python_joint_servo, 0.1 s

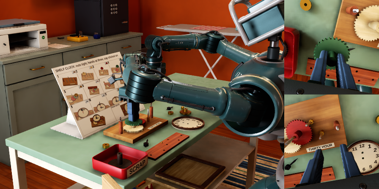R joints 107 23 -95 83 -75 93 -111, 499 -81 145, 1 0 -100, -15 -99 0, 31. L joints 107 34 -99 95 104 -90 51, 475 138 116, -1 0 -100, -15 -99 0, 17. Torso joints 252. Base. Camera -141 1253 604, 44 -85 -30, -89 -46 0
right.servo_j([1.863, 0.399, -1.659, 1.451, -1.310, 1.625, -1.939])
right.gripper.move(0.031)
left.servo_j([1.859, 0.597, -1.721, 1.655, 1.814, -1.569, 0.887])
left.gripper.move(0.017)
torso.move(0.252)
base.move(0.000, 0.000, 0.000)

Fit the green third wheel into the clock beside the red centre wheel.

right.servo_j([1.873, 0.567, -1.688, 1.625, -1.314, 1.605, -1.939])
left.servo_j([1.875, 0.448, -1.692, 1.501, 1.846, -1.607, 0.887])
left.gripper.move(0.000)
